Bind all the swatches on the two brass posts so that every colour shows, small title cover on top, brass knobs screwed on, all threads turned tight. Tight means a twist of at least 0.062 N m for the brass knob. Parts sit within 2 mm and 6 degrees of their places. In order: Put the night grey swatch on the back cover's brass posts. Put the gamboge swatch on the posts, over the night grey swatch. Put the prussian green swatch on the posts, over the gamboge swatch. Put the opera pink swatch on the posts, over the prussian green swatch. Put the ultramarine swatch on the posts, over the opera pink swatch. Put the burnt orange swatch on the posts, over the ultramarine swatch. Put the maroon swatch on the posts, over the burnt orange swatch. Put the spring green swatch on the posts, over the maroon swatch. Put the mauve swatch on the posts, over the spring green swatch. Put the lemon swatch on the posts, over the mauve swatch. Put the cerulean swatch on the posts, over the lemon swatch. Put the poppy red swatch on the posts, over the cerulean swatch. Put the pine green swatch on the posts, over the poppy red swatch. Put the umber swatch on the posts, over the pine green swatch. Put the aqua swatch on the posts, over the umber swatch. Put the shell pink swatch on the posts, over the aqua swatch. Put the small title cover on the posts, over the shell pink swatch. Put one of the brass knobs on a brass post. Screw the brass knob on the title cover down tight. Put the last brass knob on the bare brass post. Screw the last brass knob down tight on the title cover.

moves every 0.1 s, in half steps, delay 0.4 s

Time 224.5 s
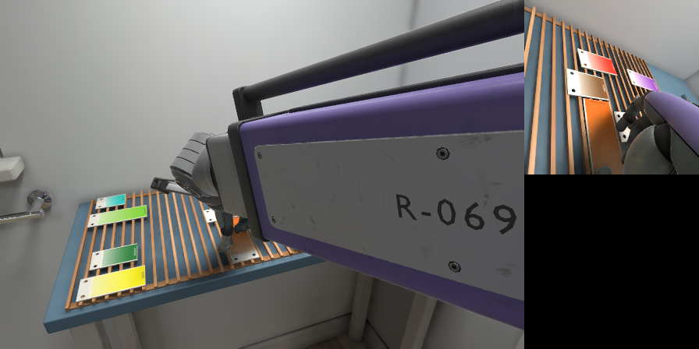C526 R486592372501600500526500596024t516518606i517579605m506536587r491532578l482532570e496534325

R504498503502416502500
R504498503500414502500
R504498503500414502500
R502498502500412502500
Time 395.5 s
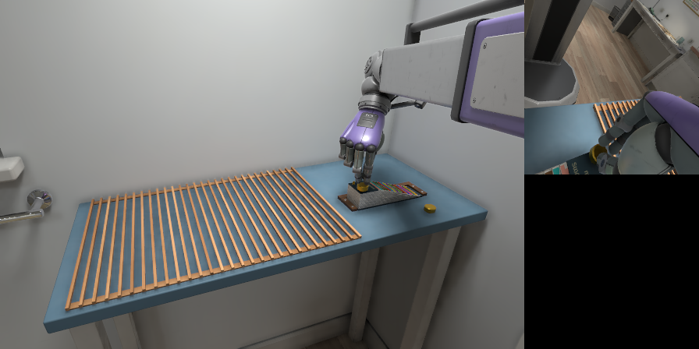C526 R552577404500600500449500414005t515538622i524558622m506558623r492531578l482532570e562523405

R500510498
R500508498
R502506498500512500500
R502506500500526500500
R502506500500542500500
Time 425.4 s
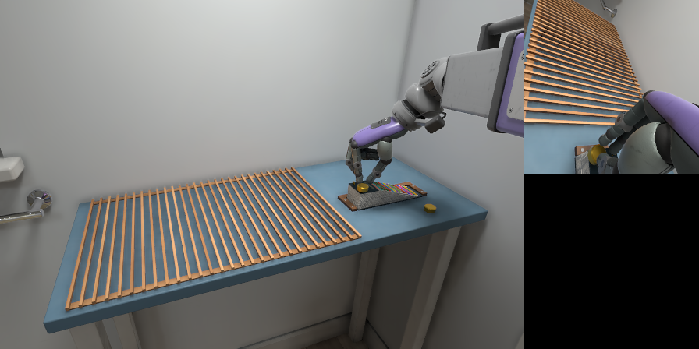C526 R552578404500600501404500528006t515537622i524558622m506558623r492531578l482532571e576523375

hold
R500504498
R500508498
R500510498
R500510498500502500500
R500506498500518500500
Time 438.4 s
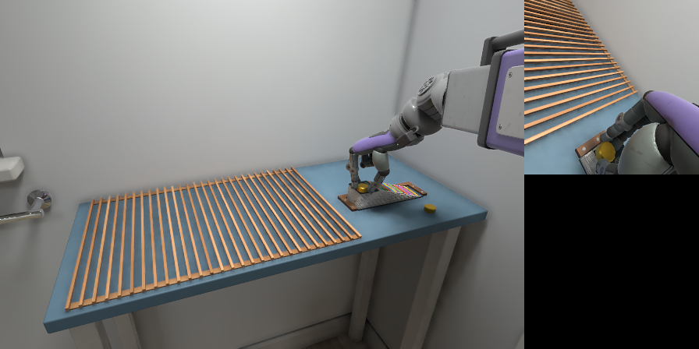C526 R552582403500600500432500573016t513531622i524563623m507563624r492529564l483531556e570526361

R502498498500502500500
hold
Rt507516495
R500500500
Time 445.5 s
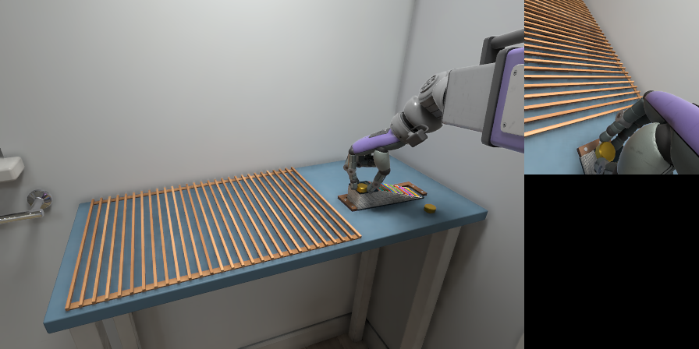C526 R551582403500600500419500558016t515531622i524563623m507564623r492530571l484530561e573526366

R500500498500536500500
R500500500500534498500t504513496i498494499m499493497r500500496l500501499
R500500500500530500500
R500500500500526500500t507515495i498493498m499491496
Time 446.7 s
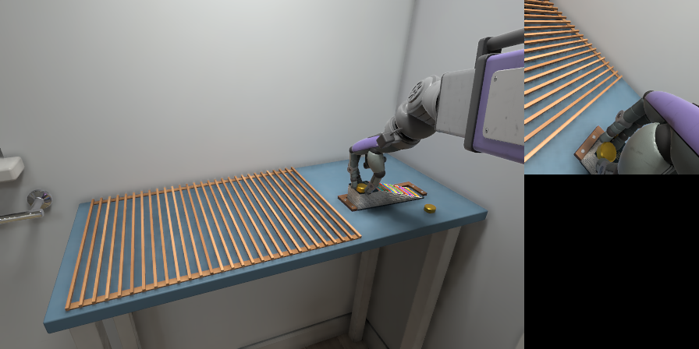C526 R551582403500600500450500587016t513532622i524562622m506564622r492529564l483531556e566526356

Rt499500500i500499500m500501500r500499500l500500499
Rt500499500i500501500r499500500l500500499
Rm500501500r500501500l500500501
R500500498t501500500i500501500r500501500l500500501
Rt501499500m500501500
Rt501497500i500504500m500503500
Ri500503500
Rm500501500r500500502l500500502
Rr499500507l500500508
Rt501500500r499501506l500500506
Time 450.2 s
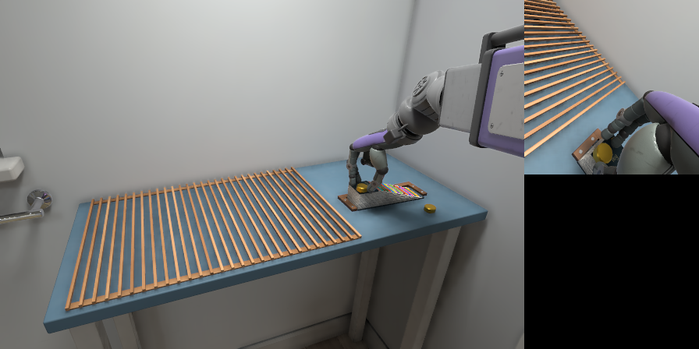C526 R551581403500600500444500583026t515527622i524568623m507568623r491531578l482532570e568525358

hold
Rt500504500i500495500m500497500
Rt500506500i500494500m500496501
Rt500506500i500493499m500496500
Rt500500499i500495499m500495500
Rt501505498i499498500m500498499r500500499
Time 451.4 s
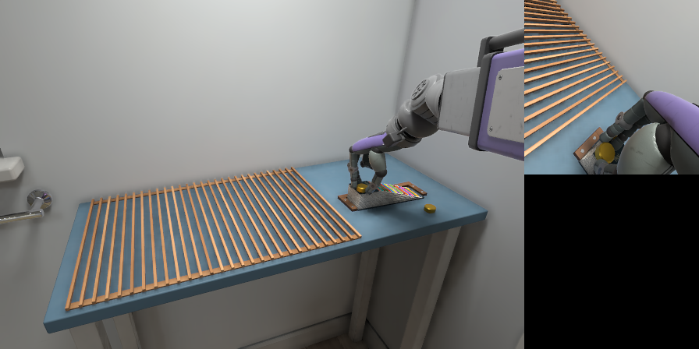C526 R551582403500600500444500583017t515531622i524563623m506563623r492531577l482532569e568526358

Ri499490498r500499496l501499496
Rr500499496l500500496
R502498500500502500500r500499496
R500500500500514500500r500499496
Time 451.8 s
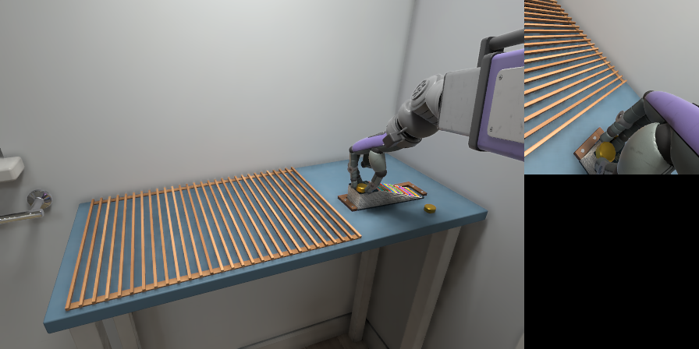C526 R551582403500600500444500583016t515531622i523562623m505563622r492530572l484531563e568526358

R500500500500530500500r500500496l500501498
R500500498500538500500
R502500498502538500500
R502500500500532500500r500500497
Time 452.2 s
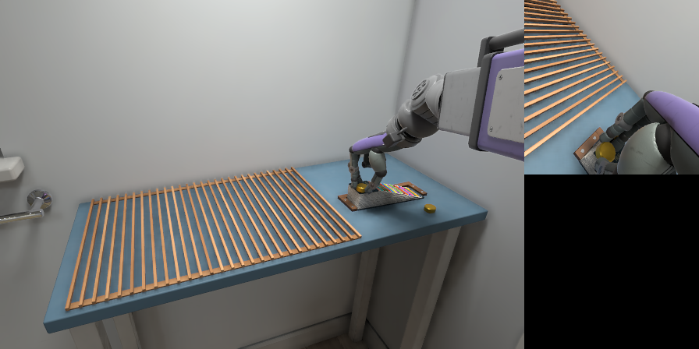C526 R551582403500600500444500583015t515531622i524562623m505563622r492529569l484531559e568526358

R502500500500528498500
R502500500500524498500t507519493
R500498500502522500500
hold
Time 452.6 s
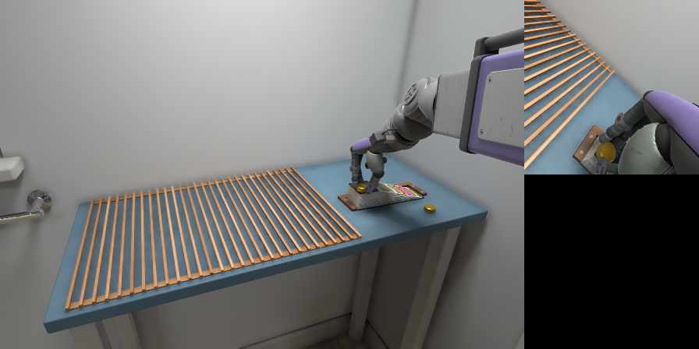C526 R551582403500600500466500594015t512532621i524561623m506563622r492529565l483531557e562526354

R502500500500506500500
R502500500t509520493
hold
hold
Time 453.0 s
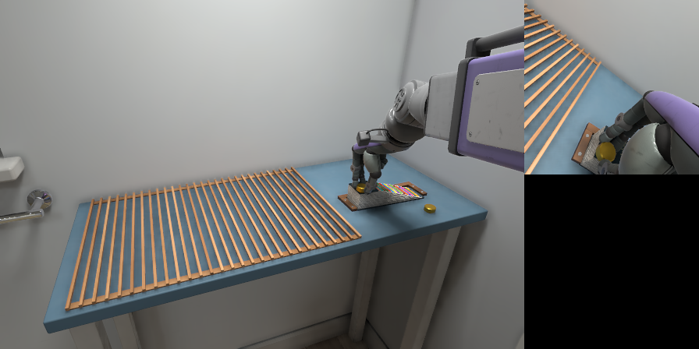C526 R551582403500600500479500598015t511532621i524561623m506563622r492528564l483531556e560526352

hold
hold
hold
hold
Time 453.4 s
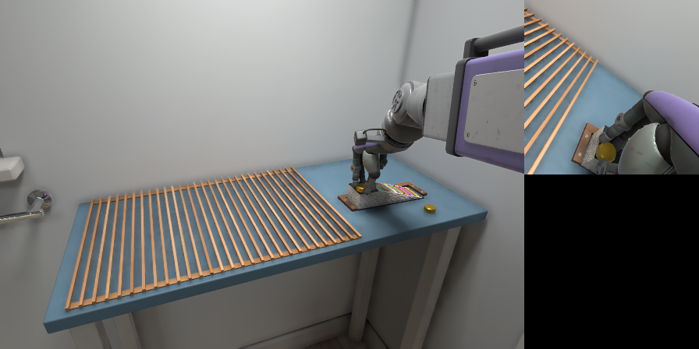C526 R551582403500600500482500598015t513531622i524561623m506563622r492528564l483531556e559526352

hold
Rt504510497i499495499m500496499r500500499
Rt499500500i500499500m500501500r500499500
Rt500499500i500501500r499500500
Rm500501500r500500499
Rt501500500i500501500m500501500r500501500
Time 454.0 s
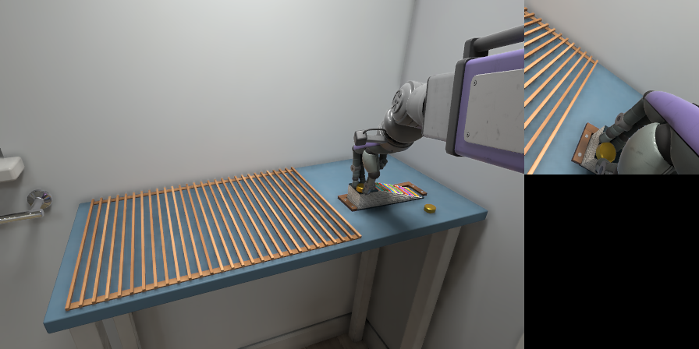C526 R551582403500600500482500598017t513530622i525561623m506564623r492528565l483531556e559526352

Rt501499500i500502500m500501500l500500501
Rt501496499i499505500m500504500
Ri499505500m500503500
Rt500498500m500501500r500500503l500500502
Rm501500500l500499506
Rt501501500r500499506l500499508
Rt501501500m500501500r499502508l500500506
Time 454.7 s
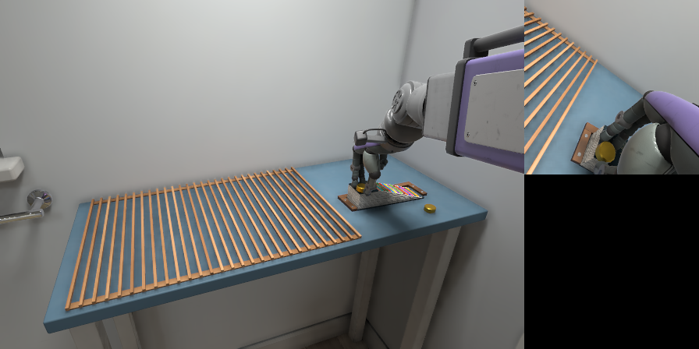C526 R551582403500600500482500598024t514527622i524566623m506567622r492529565l483531557e559526352

hold
Rr499502505l500501502
Rr500501503l500501506
hold
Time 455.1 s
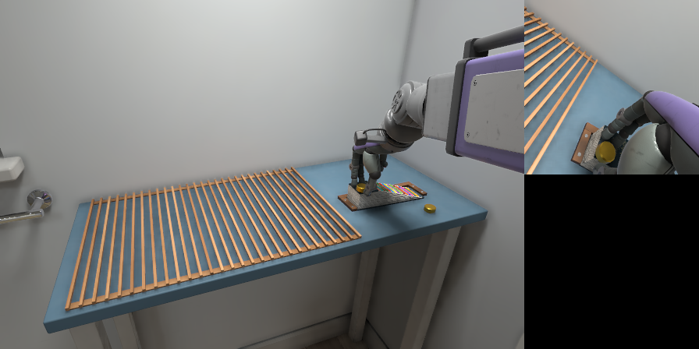C526 R551582403500600500482500598026t514526622i524568623m506567622r492528571l483530563e559526352

R500492498l500501504
R500488498
R500482498
R502482500
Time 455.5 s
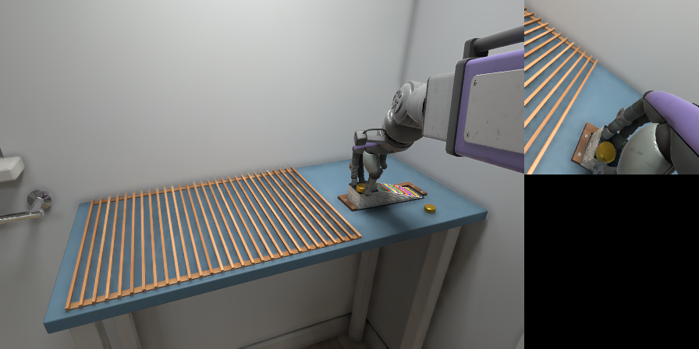C526 R551582403500600500482500598026t515527622i524568623m506568623r491531577l482531568e559526352

R502482500
R500484500
hold
hold
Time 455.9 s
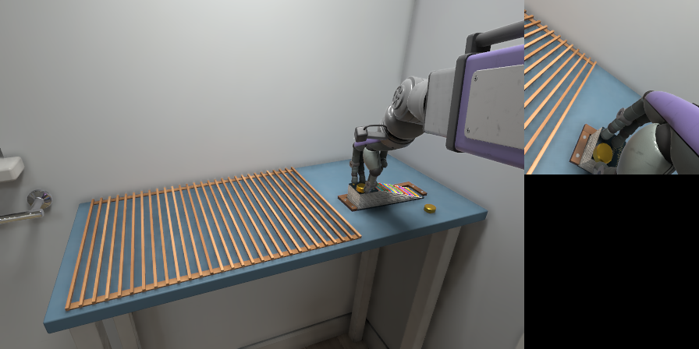C526 R551580403500600500482500598026t515527622i524568623m506568623r491531578l482532570e559525352

hold
R502498498500484500500
R502498498500466500500
R502498500500454500500
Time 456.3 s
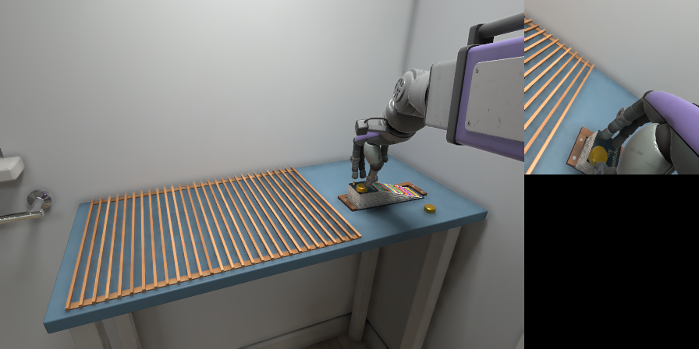C526 R551578403500600500482500598026t515527622i524568623m506568623r491531578l482532570e559522352

R500500500500456500500
R500504500500470500500
R500508498
R500512498
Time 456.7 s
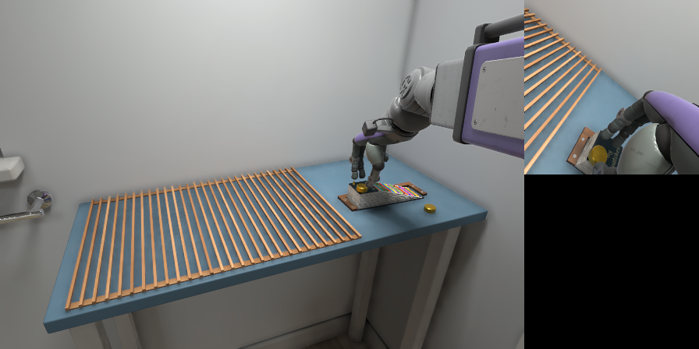C526 R551578403500600500465500594026t515527622i524568623m506568623r491531578l482532570e563522354

R502516498
R502516498
R500512498
R500506500
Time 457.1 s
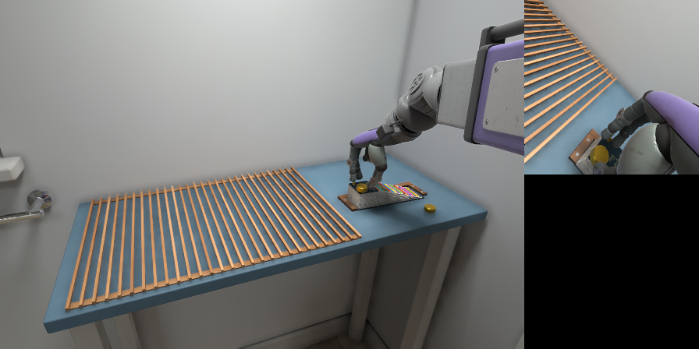C526 R551579403500600500452500588026t515527622i524568623m506568623r491531578l482532570e565523356

hold
hold
hold
Rt500503500i500496500m500498500
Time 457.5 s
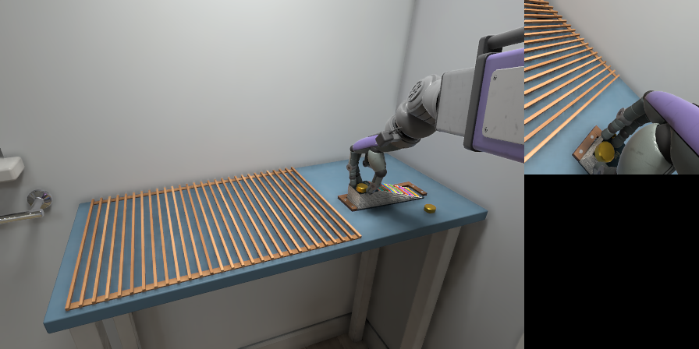C526 R551582403500600500453500588026t515527622i524568623m506568623r491531578l482532570e565526356

Rt500504500i500495500m500496500
Rt500504500i500494499
Rt500504500i500494499m501496500
Rt500499500i499500500m501496500
Ri499501500m500498500
Rt501511497i499496499m499496498r500500498l500500499
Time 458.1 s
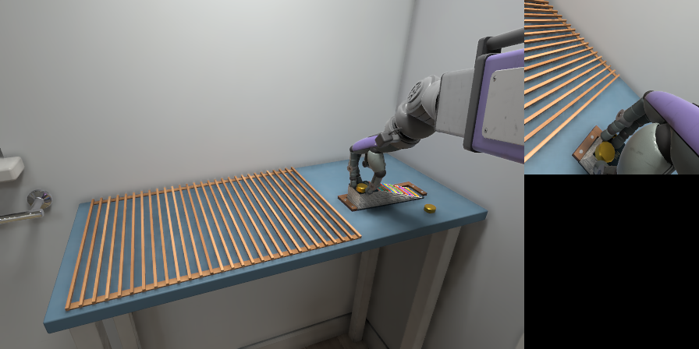C526 R551582403500600500453500588021t515529622i524564623m506565623r491531578l482532570e565526356

Rt502520493i499491498m499492496r500499496l501499497
Rt502518494m500493497l502499496
Rt502519493i499490498m500492497r500499496l502499496
Rr500499496l501499496
R500498498r500499496l501499496
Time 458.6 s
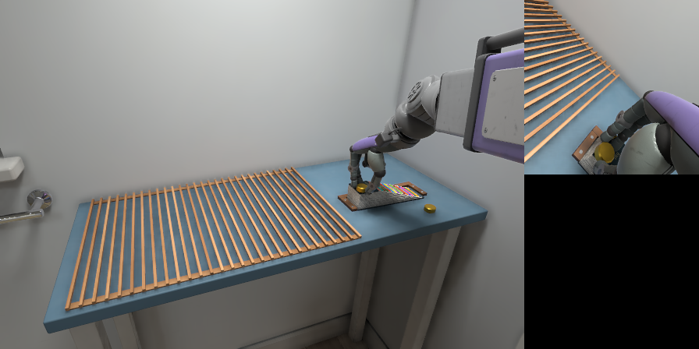C526 R551582403500600500453500588017t515530622i524563623m506562622r491531578l482532569e566526356

Rr500499496l501499496
R500498498500502500500r500499496l501500497
R500500498500512500500r500499496
R500500498500524500500r500499496l500501498
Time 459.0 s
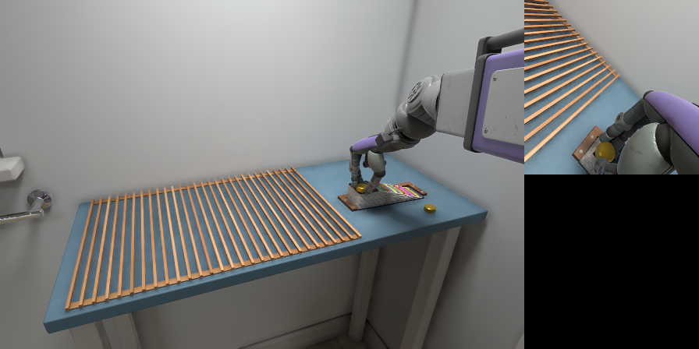C526 R551582403500600500453500588016t515531622i524562623m506562622r492530573l483530564e566526356

R500500498500532500500
R500500500500532500500t504518493r500500496l500501498
R500500500500528500500
R500500500500522500500t506519493i498492498r500500497
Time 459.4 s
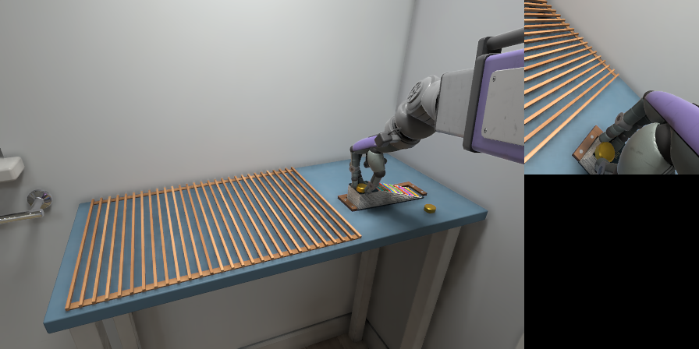C526 R551582403500600500457500590015t514531622i524562623m506562622r492529569l484530560e564526355

R500500500500514500500t507521491i497491497m499490495r500500497
R500500500500508500500t508524490i497489497m499488495
Rt508526489i497488496m499487494
R502500498500504500500m500487494
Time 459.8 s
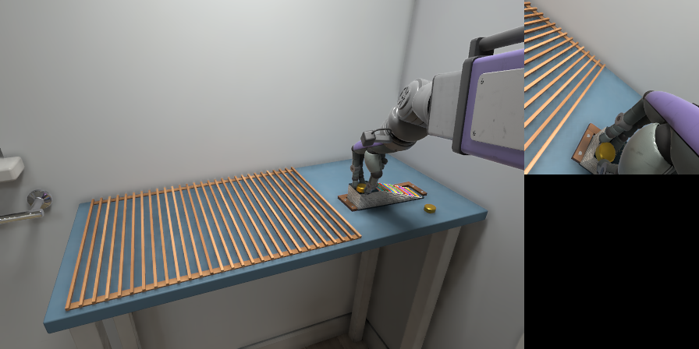C526 R551582403500600500476500597015t512531621i525561623m506563622r492528566l483531557e560526353

Ri498487496
hold
hold
Rt504513495i498494498m500493497r500500499
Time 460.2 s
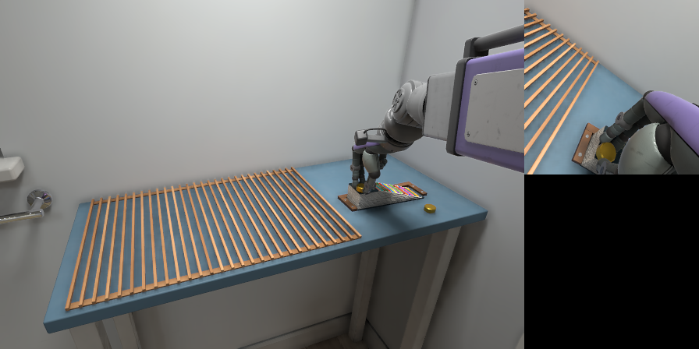C526 R551582403500600500481500598015t513532621i524561623m505563622r492528565l483531556e559526352

Rt499500500i499500500m499500500r500500501
Rt500499500i499501500m500501500r499500500
Rr500500499
Rt501500500i500501500m500501500r500500499
Rt500499500
Rt500497500i500503500m500503500
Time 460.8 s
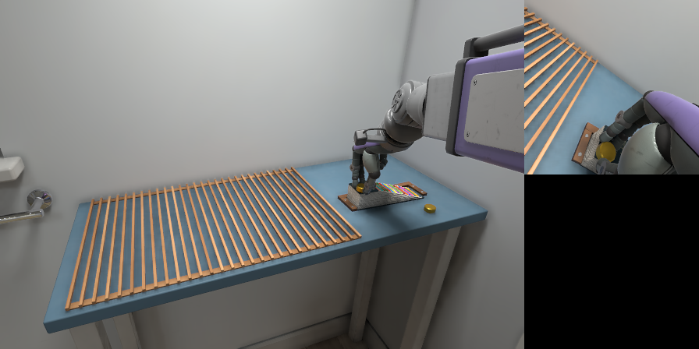C526 R551582403500600500482500598017t513531621i524562623m506564622r492528565l483531557e559526352

hold
R500498500m500501500
Rt501499500r500501505l500500506
Rt502500500r499501506l499500505
Ri500501500m500501500l499501509
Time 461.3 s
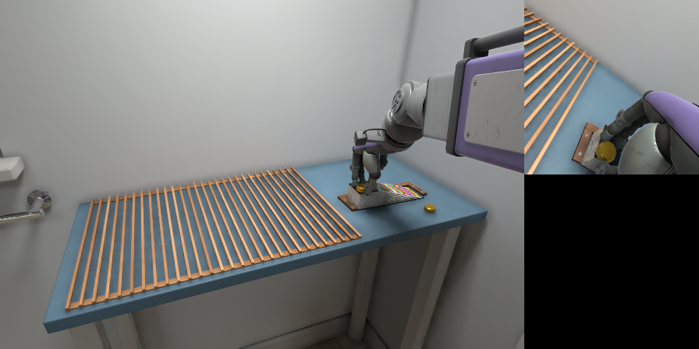C526 R551582403500600500482500598023t513528622i524566623m506567623r492528565l483531557e559526352

Rr500501503l499501506
Rr500501503
Rr500501503
Rr500501503l500501502
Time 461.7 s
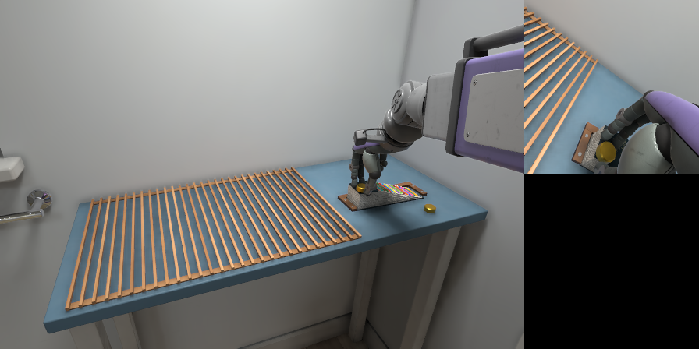C526 R551582403500600500482500598025t514527622i524567623m506567623r492529570l483531561e559526352

R500494500r500501503l500501502
R502488500r500501503l500500504
R502482498
R502480498
R500482498
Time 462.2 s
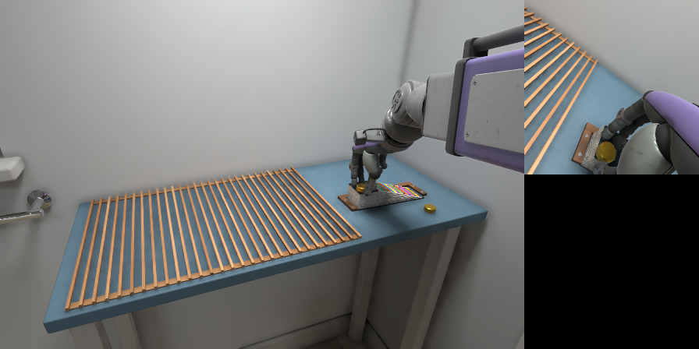C526 R551582403500600500482500598026t515527622i524568623m506568623r492531576l482532567e559526352

R500486500
R500490500
hold
hold
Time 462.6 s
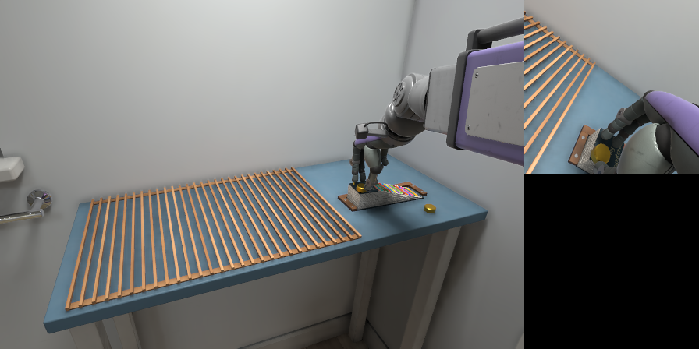C526 R551579403500600500482500598026t515527622i524568623m506568623r492531578l481532570e559523352

hold
R515500496500494500500t500496500i500504500m500504500
R533502495500486500500
R558504494500474500500
R574506492500466500500
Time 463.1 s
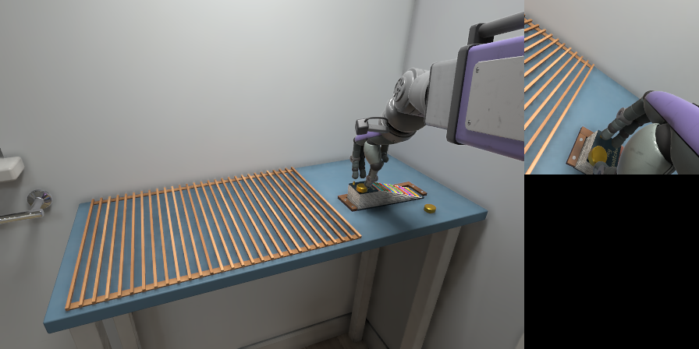C526 R551578403500600500482500598026t515527622i524568623m506568623r492531578l481532570e559522352

R585508492500462500500
R586510492500462500500
R589510491500460500500
R589512491500460500500
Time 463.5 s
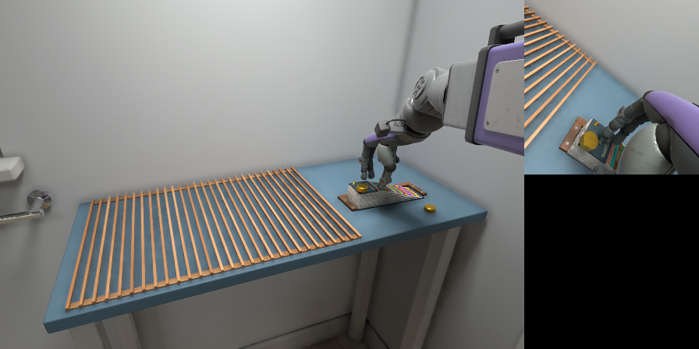C526 R561579402500600500467500595033t514523622i524572623m506572623r492531578l481532570e570523353

R585522492500462500500
R576532493500466500500
R552538495500476500500
R529536497498488498500
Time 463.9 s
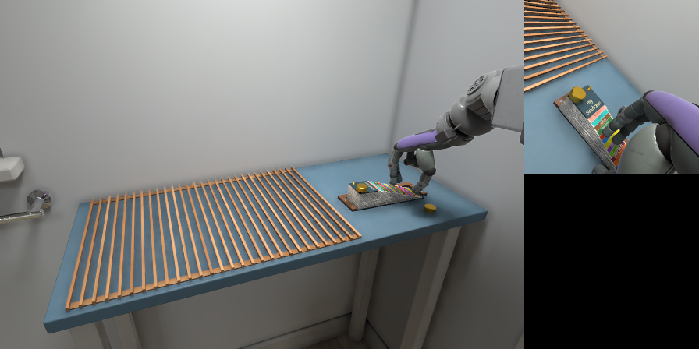C526 R575580401500600500447500585033t515523622i524572623m506572623r492531578l481532570e584524355

R509524497498496498500
hold
hold
hold
